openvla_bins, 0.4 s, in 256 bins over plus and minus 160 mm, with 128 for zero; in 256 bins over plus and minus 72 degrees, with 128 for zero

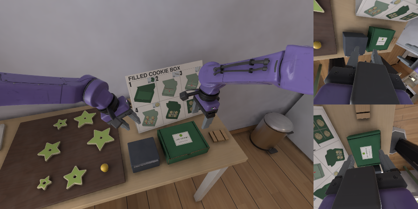R 180 55 624, 0 70 71, 30 68 -67, 76. L -95 72 581, 43 53 73, 85 -50 -13, 40. Base. Head 5 45. Camera 667, 0 -71 -71

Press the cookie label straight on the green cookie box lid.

done
